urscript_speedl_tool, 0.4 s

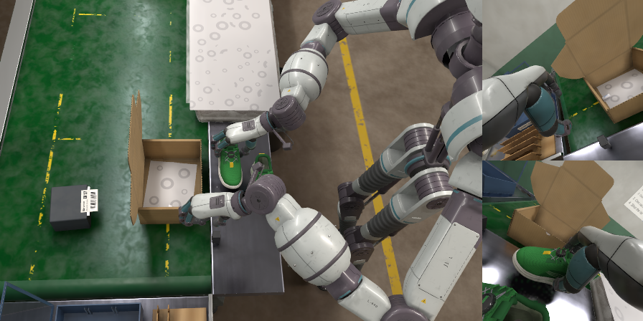R 77 1378 860, -27 96 -2, -96 -27 -9, 57, tips 21 18 153, 30 96 155, 6 96 154. L -6 1257 558, -18 98 -2, 98 18 5, 44, tips 19 -14 150, 21 -102 151, 9 -54 93. Base. Camera 1480, 7 85 52, 100 -8 0

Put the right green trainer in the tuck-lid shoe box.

speedl(in_tool([0.047, 0.062, -0.079, -0.01, 0.01, 0.05]), a=5) # right
rq_move(164) # right
set_thumb([0.000, 0.000, 0.000]) # right
set_index([0.000, 0.000, 0.000]) # right
set_middle([0.000, 0.000, 0.000]) # right
speedl(in_tool([0.000, 0.000, 0.000, 0.00, 0.00, 0.00]), a=5) # left
rq_move(161) # left
set_thumb([0.000, 0.000, 0.000]) # left
set_index([0.000, 0.000, 0.000]) # left
set_middle([0.000, 0.000, 0.000]) # left
set_base([0.000, 0.000, 0.000])
